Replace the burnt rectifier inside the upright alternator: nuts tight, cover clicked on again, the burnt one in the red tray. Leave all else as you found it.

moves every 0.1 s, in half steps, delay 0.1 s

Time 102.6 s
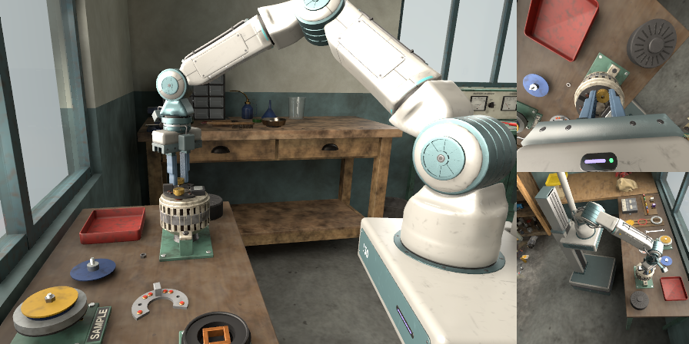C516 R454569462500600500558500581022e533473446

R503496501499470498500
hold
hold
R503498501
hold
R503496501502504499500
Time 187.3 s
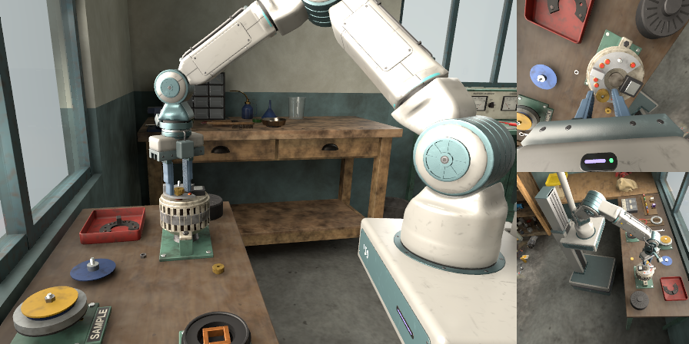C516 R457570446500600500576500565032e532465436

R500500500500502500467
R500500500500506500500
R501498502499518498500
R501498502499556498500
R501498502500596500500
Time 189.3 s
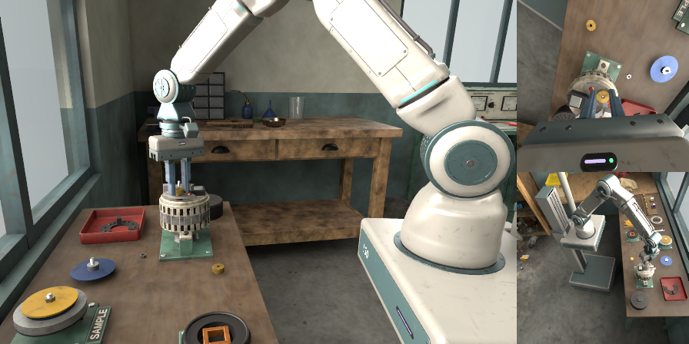C516 R457570446500600500413500450022e520460409

R499498503500622500500
R499498503500622500500
R499498503499622498500
R501498502499622498500
R501498502499620498500
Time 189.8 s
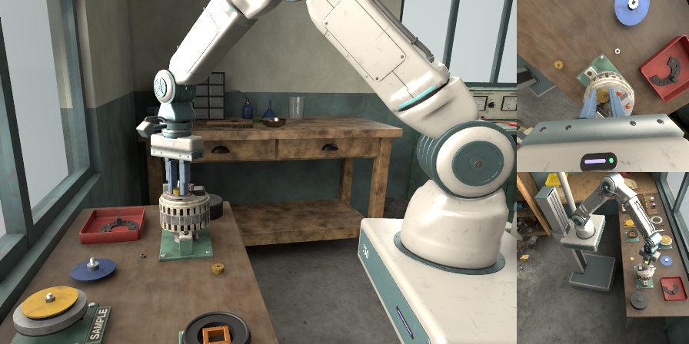C516 R457570446500600499416500554022e516462402

R501498502499608498500
R501498502499590498500
R501498502501572497500
R501498502502558499500
R500498500500542500500
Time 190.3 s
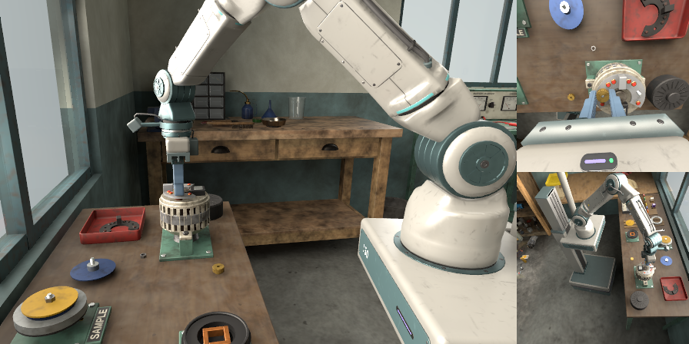C516 R457570446500600500481500598023e512464395

R501498502500528500500
R501498502500514500500
R501498502500506500500
hold
hold
R501498502500502500510
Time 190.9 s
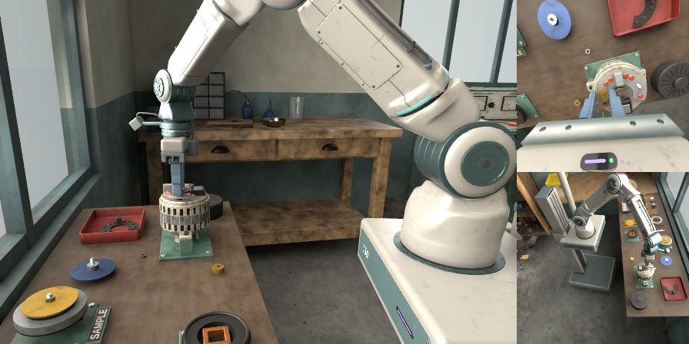C516 R457569446500600500497500600022e511465393

hold
hold
hold
R501490497500498500500
R501472497500494500500
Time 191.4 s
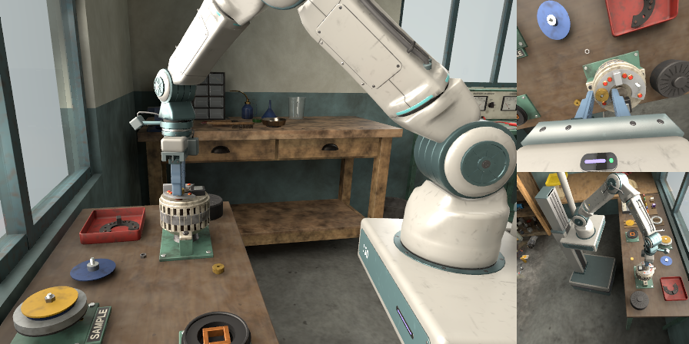C516 R457569447500600500498500600032e511465393

R509460489500478500500
R522462476500454500500
R539474457500426500500
R553484443500406500500
R561500436500394500500
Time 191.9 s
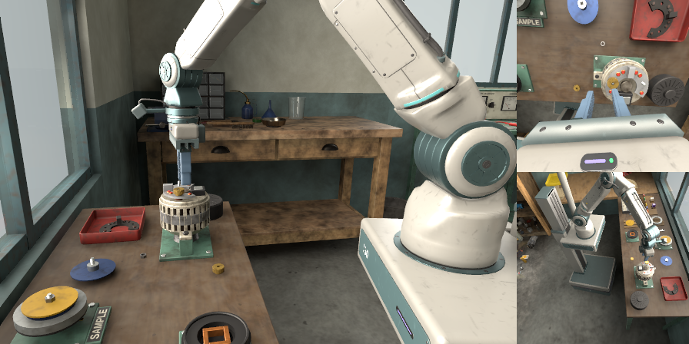C516 R463561440500600500459500591032e519458392

R562520435500392500500
R557540441500390500500
R550556448500390500500
R540570459500390500500
R531582467500390500500
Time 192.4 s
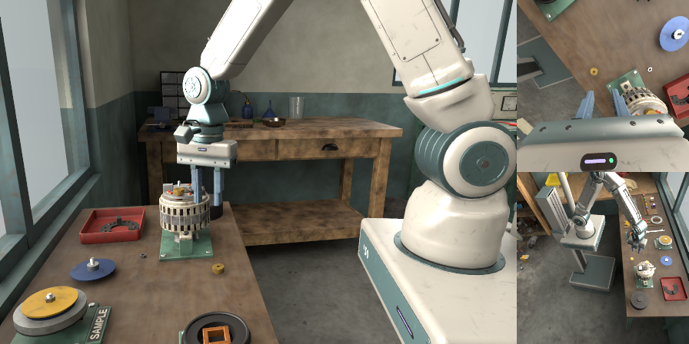C516 R478572424500600500400500508032e531449393

R521588477500392500500
R514588486500394500500
R509578492500406500500
R504562495500426500500
R501540497500452500500
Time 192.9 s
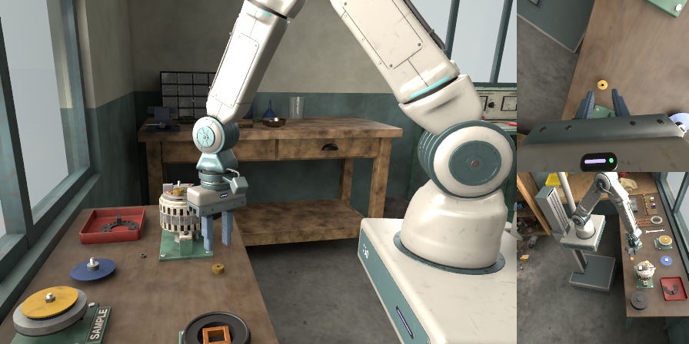C516 R482591420500600500426500433032e523455401

R500518500500476500500
R500504500
hold
hold
R501522502501502502509
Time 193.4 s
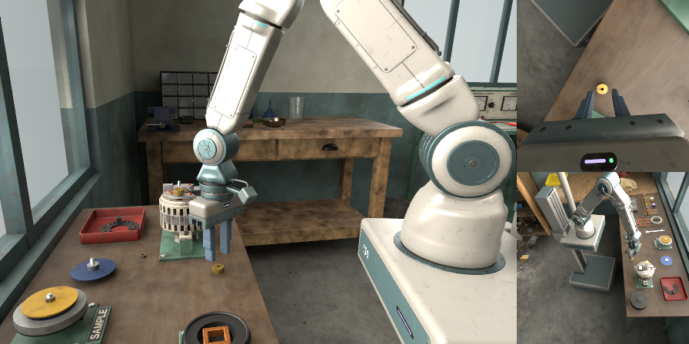C516 R482595420501600500437500422032e520458405

R501542502
R501546502
R498534501
R500520500
hold
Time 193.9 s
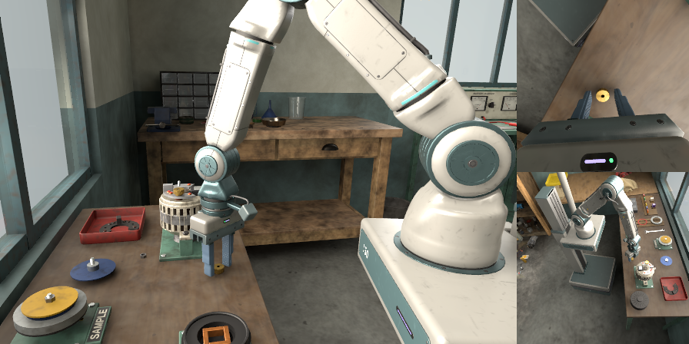C516 R482604420500600500437500422041e515464407

hold
hold
R501500502500500500460
R501500502500500500460
R500500500500500500476
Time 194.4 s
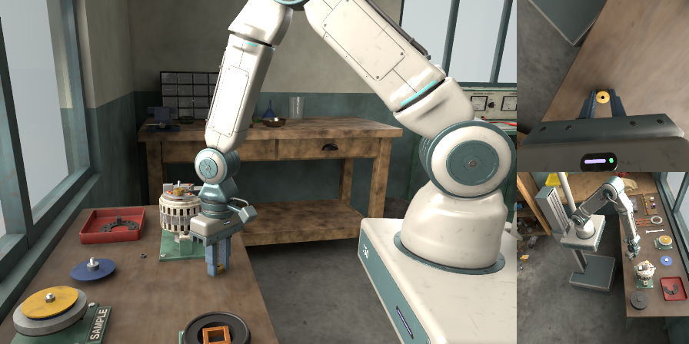C516 R482604420500600500437500423022e515464407

hold
R500486500500490500500
R500464500500470500500
R499440503500442500500
R498424504500414500500
